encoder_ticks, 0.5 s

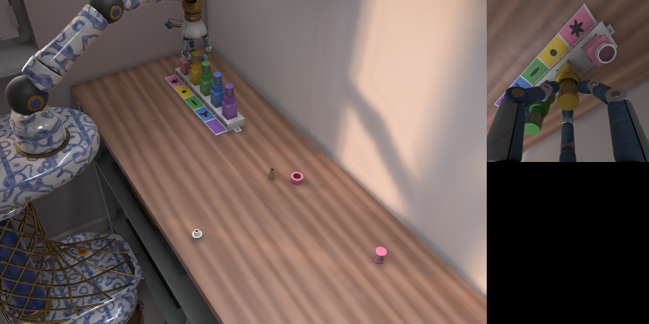R joints -11 54 5 52 -3 75 -3, 655 143 141, -1 1 -100, 95 30 -1, 31, tips 0 -23 146, 20 12 146, -21 12 146. Torso joints 575. Base. Camera -30 -1300 1110, 38 62 -69, 85 -52 1
1920,2661,2100,2640,2013,2899,2016,31,0,-23,146,20,12,146,-21,12,146,575,0,0,2048

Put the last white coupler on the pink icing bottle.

1923,2642,2100,2623,2014,2934,2013,35,0,-25,146,22,13,147,-21,12,146,576,0,0,2048
